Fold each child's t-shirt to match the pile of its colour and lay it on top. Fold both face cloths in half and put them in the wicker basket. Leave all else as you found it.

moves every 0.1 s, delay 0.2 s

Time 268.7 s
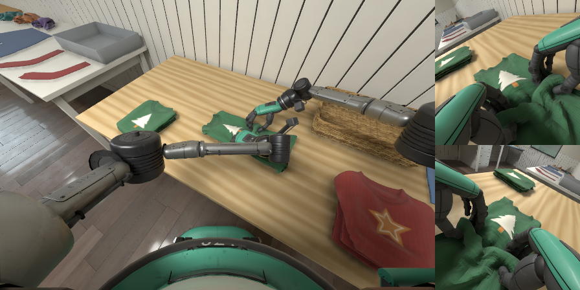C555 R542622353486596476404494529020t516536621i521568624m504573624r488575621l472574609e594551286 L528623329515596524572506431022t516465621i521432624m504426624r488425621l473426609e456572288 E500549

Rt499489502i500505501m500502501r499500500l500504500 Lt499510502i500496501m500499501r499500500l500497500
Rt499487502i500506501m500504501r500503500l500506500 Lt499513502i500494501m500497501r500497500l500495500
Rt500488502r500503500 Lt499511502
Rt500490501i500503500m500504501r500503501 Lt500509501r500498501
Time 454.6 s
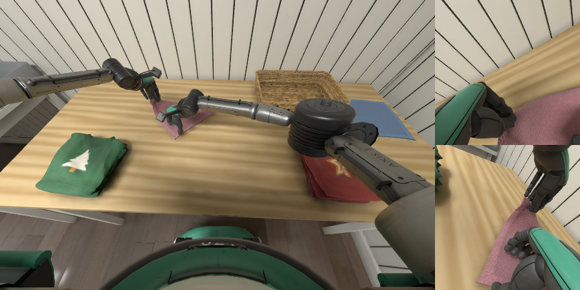C555 R452621355486599497435493576057t516511625i521582626m504583625r487583622l472586609e547557296 L432607382510599509510508401000t513456624i521451625m501447627r487453622l473451610e393537279 E500549

R491500503 L500500500
R494502502
R498504500
R501506500
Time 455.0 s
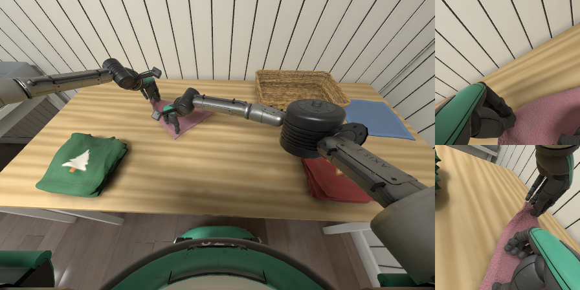C555 R449621356486599497435493575057t515511625i521582626m504583625r487583622l472586609e542558295 L432607382510599509510508401000t513456624i521451625m501447627r487453622l473451610e393537279 E500549

R500506500
R499505500
R500505500
R500506500
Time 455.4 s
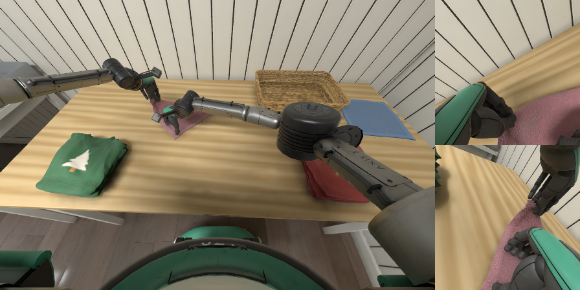C555 R449623356486599497435493576058t515510625i521582626m504583625r487583622l472586609e541559295 L432607382510599509510508401000t513456624i521451625m501447627r487453622l473451610e393537280 E500549

hold
Rt500501500
hold
hold
R500505500500500499500t500501500
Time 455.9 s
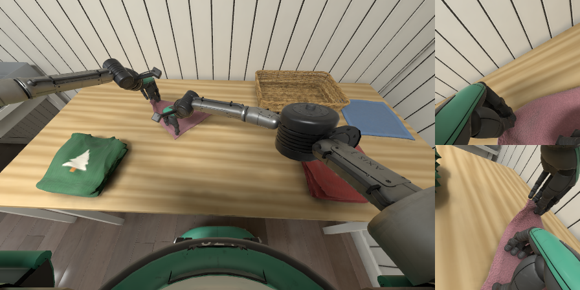C555 R449623357486599497435493576058t515510624i521582626m504583625r487583622l472586609e541559295 L432607382510599509510508401000t513456624i521451625m501447627r487453622l473451610e393537280 E500549

R500505500500500498500
R500504500500500498500
R500504500500500498500t500502500i500498500m500498500r500499500l500498500
Rt500506500r500494500l500494500
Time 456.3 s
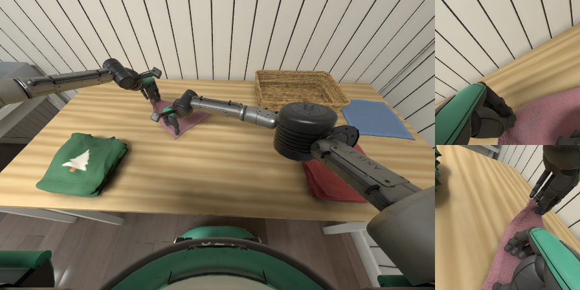C555 R449623356489599496435496576057t515511624i521582626m504583625r487583622l472586609e539558295 L432607382510599509510508401000t513456624i521451625m501447627r487453622l473451610e393537280 E500549

Rt501513499i500494499m500497499
Rt501523497i500490499m500494499l500496500
Rt502529494i500485498m500491499r500496500l500497500
Rt501521495i500488498m500491499r500494500l500494500
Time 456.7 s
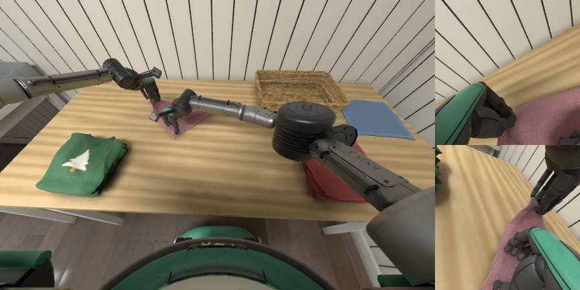C555 R449623356490599496435497576042t516521624i521576625m504579624r487578622l472580609e539558295 L432606382510599509510508401000t513456624i521451625m501447627r487453622l473451610e393537280 E500549

Rt501508498i500493499m500493500r500494500l500494500
Rt500496501i500499500m500498500r500497500l500497500
Rt499487504i500504501m500501501r501500500l500500501
Rt498482504i500507501m500502501r500502500l500502500
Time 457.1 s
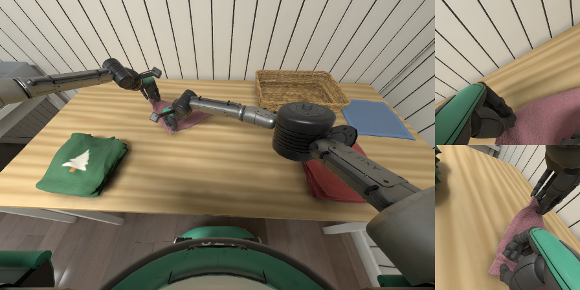C555 R449624356490599496435496576015t517539620i521566624m504571624r487572622l472574609e539558295 L432607382510599509510508401000t513456624i521451625m501447627r487453622l473451610e393537280 E500549

R501502500500500500500t498486504i500505502m500500502r501500500l501500500
Rt499489502i501503501r500499500l500499500
Rt499495501i500499500r500497500l500497500
Rt500502500i500497499r499494500l500494500
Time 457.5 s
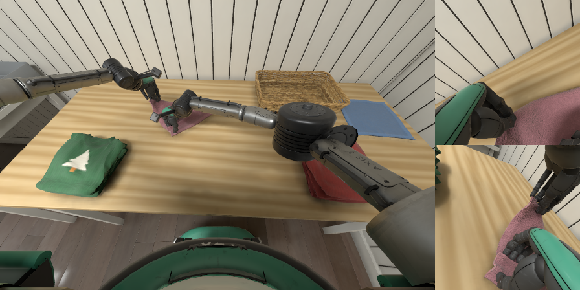C555 R449623357489599497435495576032t515525624i521572626m504571625r488572622l473574609e539558295 L432606382510599509510508401000t513456624i521451625m501447627r487453622l473451610e393537280 E500549

Rt500510498i500494499m500498499
Rt501519495i500490498m500496498
Rt502527491i500487497m500493498
Rt503524490i499487496m500492498r500498500l500498500
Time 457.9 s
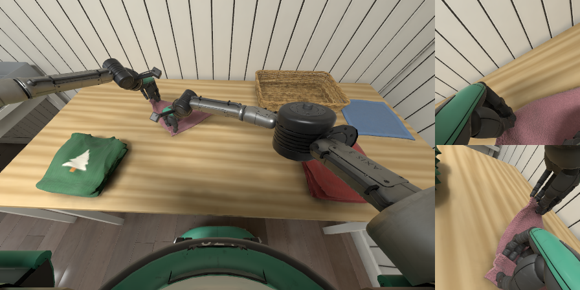C555 R449624357489599496435496576020t516533622i521566624m504569624r487567622l473569609e539558295 L432607382510599509510508401000t513456624i521451625m501447627r487453622l473451610e393537280 E500549

R500501499500500500500t502517493i499488497m500493499r500497500l500497500
Rt502512495m501494499r500496500l500496500
Rt502512495r500496500l500496500
R501502500500500500500t502512495i500487496m500495499r500496500l500496500
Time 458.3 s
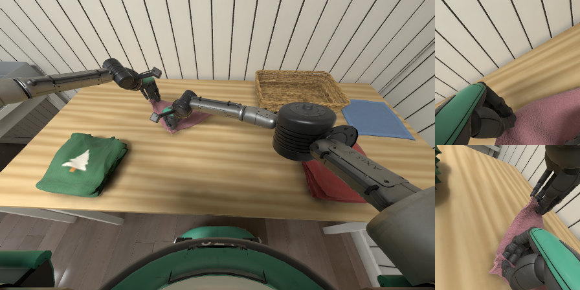C555 R449624356489599497435495576002t516546619i520562624m504563623r487564621l472566609e539558295 L432607382510599509510508401000t513456624i521451625m501447627r487453622l473451610e393537280 E500549

Rm500495499r500497500l500497500
Rr500497500l500498500
Rt502515493i500485495m500494498l500498500
Rt502517492i499484494m500493498r500498500
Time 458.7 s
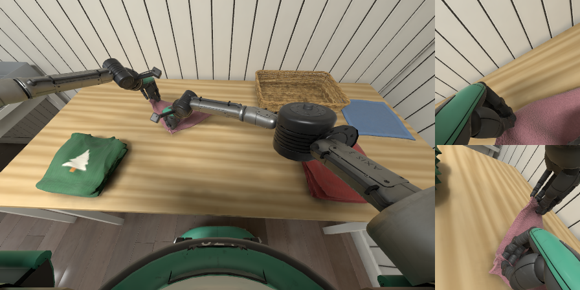C555 R449624357489599497435495575001t516546619i521562625m504562624r487560622l472562609e539559295 L432607382510599509510508401000t513456624i521451625m501447627r487453622l473451610e393537280 E500549

R501502500500500500500t502518491i499483494
Rt502519491m500493498r500498500l500499500
Rt503519490i500482493m501492497l500499500
Rt503520490i499481493r500497500l500498500
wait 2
Rm500491497
Rt503520489i500480492l500499500
hold
Rt503521489r500498500
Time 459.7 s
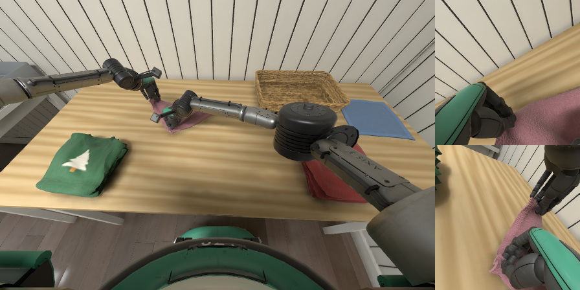C555 R449624357489599497434495575000t517547620i521562625m504560625r487557622l472557609e540559295 L432607382510599509510508401000t513456625i521451625m501447627r487453622l473451610e393537280 E500549

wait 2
R502498499m500491496 L499497500
R503494499500501500500 L498494501501501500500
R504489500i499479492l500499500 L498491501501502500500
R505485500500500501500r501498499 L498490499501502500500
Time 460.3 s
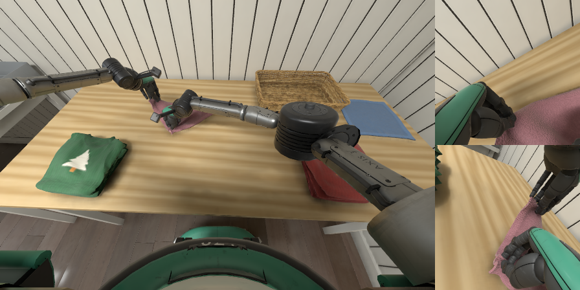C555 R449622356489599497435495576000t517548620i521562626m504560625r487556622l472557609e541558295 L431605382510599510509509401000t513456625i521451625m501447627r487453622l473451610e392536279 E500549

R505483500m501491497 L498488499501502500500
R506482501501500500500t502521488e510489505 L498487499
R506482501501500500500r500499500 L498486499500502501500
R507482501t502522488i497479492m501491496l501499500 L498486499500502500500
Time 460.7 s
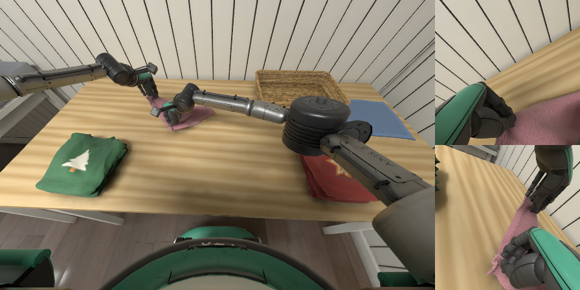C555 R451615357488599498435493576000t518547620i523561626m504558625r488555622l472556609e545555297 L431601382510599511507510401000t513456625i521451625m501447627r487453622l473451610e391535278 E500549

R508481502501500502500 L499485499502502500500
R510480503502500502500 L500485499503503500500
R513478505503500502500i499478491r500498500 L502484500503504500500
R515477507503501503500 L503483501503504500500e498494498
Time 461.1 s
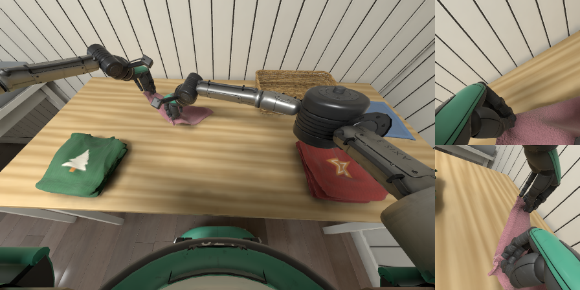C555 R455607358486599500435490575000t517548620i521561626m504558625r488555622l473555609e551551298 L430595382510599513503512401000t513456625i521451625m501448627r487453622l473451610e389533276 E500549

R518477509502501503500 L505483501503503500500e498492497
R520476511502500502500 L507482501503503500500
R522475512503500502500e520488500 L508481502503504500500
R523475513503501502500e520488500 L509481502503504500500
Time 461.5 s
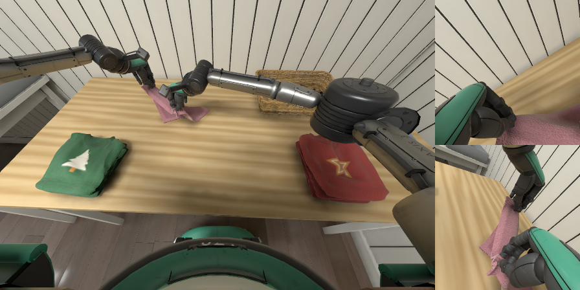C555 R462597362482598505436485575000t519547621i525560626m505558625r488553622l473555609e559548299 L432587382511598516498517401000t513456624i521451625m501448627r487453622l473451610e388531275 E500549

R523475514503501502500e519491499 L511481502503503500500
R523477514502501503500e517493498 L512482502503503500500
R522477515503501503500t501523488 L512482503504504500500
R521478514503500502500 L512483503504504500500
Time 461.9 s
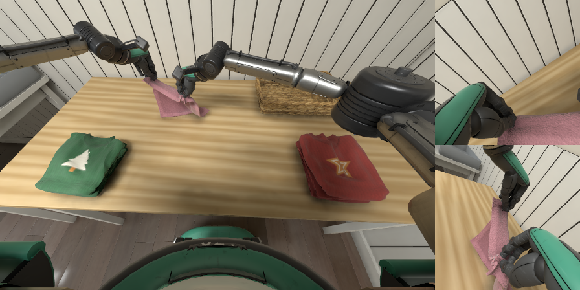C555 R471586367478597509438479575000t519547621i525560626m505559625r488553622l473555609e568543298 L437579383512597520493521403000t514456624i521450625m501448628r487453622l473451610e389529275 E500549

R520479514503500502500l500499500 L515484504503503499500
R522478516503501503500m500495498r500499500 L516483506504502499500
R524479518503502503500 L518483508505502499500
R525478519504502503500l500499500 L520482509505502499500
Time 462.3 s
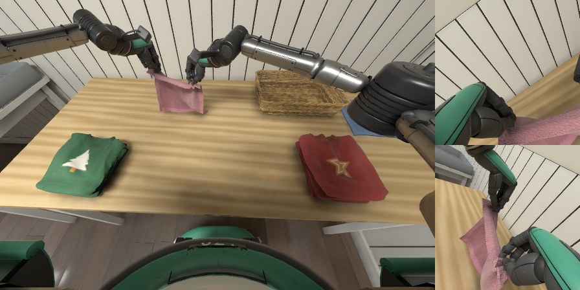C555 R480577374475596514439473574000t516552619i525560626m505553623r488553622l473555609e574542297 L443573385514596525488527404000t513456624i521450625m501448628r487453622l473451610e390527277 E500549

R526478520504502503500i494479491 L522482510505502499500
R527479520504502503500 L523482511504502499500
R527480521503502503500i496478491 L523483511504502499500e513493510
R526481521503501503500 L523483512505501499500
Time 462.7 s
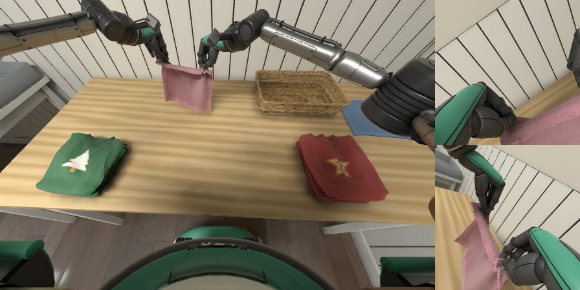C555 R491567383471594520442466574000t514553619i520561626m504553623r488552622l473554609e578540296 L453565390516594531486533407000t514455624i521450625m501448628r487453622l473451610e395526281 E500549

R526481521504502502500t505518489e505495498 L522484512505501499500
R525482520504502502500e504495498 L521485511505502499500
R523484518504502503500e503497499 L519486510505502499500
R520486516504502503500 L517488508505502499500
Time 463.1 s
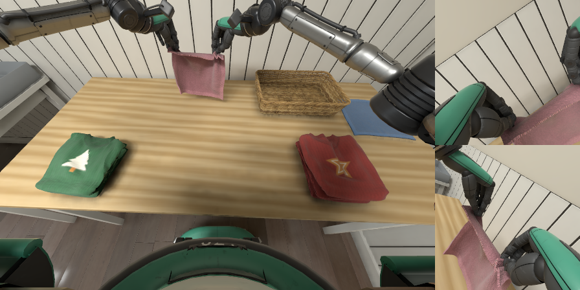C555 R501559392467591525445460574000t514552619i521560626m504553623r488552622l473554609e580538295 L463558395519591537484540410000t514455624i521450625m501448628r487453622l473451610e401524285 E500549

R517487514504502503500 L514490507505502499500
R514490511503502502500 L510492505504501500500
R508494506502501501500 L505496502
L500498500501500500500
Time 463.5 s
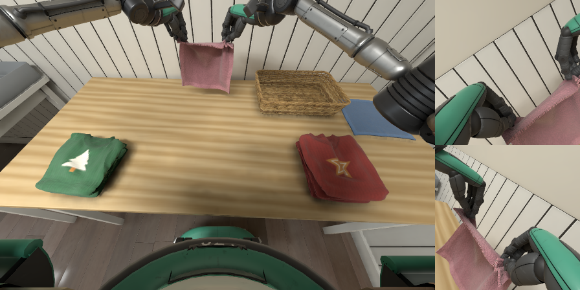C555 R509553398464588530449454573000t514552619i521560626m504553623r488552622l473554609e580538295 L470553399521588542482546413000t514455624i521450625m501447628r487453622l473451610e405523288 E500549

hold
R500500500
hold
hold
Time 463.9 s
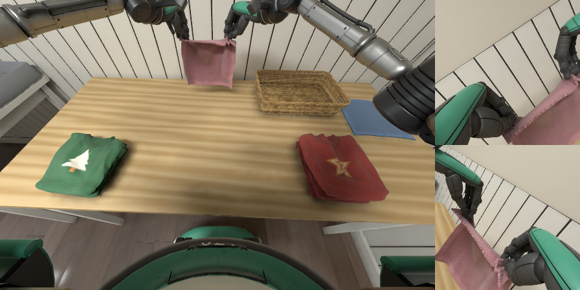C555 R509553399464588531449453572000t514552619i521560626m504553623r488552622l473554609e580538295 L470553399521588543482547413000t514455624i521450625m501447628r487453622l473451610e405524288 E500549

hold
hold
hold
hold
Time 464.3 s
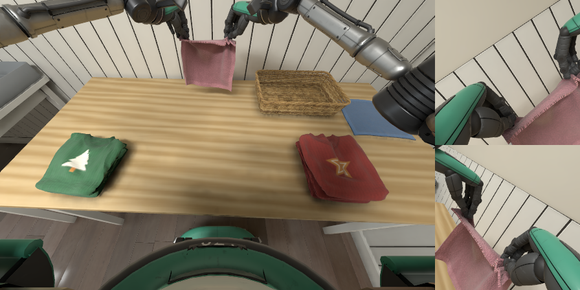C555 R509553399464588531449453572000t514552619i521560626m504553623r488552622l473554609e580538295 L470553399521588543482547413000t514455624i521450625m501447628r487453622l473451610e405524288 E500549

hold
hold
hold
hold
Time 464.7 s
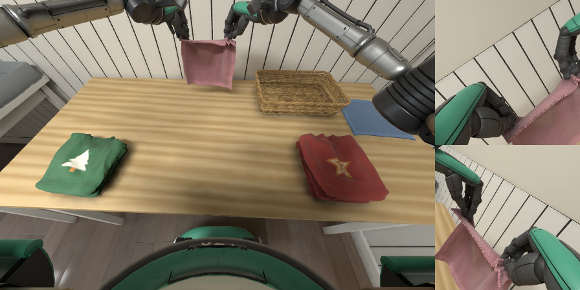C555 R509553399464588531449453572000t514552619i521560626m504553623r488552622l473554609e580538295 L470553399521588543482547413000t514455624i521450625m501447628r487453622l473451610e405524288 E500549

hold
hold
hold
hold
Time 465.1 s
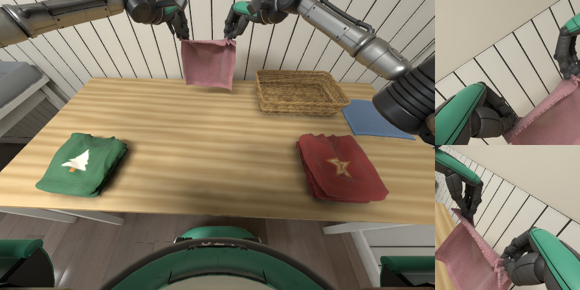C555 R509553399464588531449453572000t514552619i521560626m504553623r488552622l473554609e580538295 L470553399521588543482547413000t514455624i521450625m501447628r487453622l473451610e405524288 E500549

hold
hold
hold
hold
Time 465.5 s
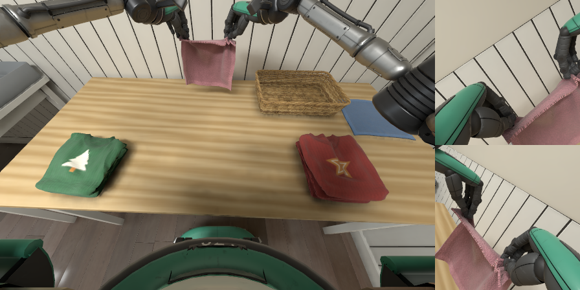C555 R509553399464588531449453572000t514552619i521560626m504553623r488552622l473554609e580538295 L470553399521588543482547413000t514455624i521450625m501447628r487453622l473451610e405524288 E500549

hold
hold
hold
hold
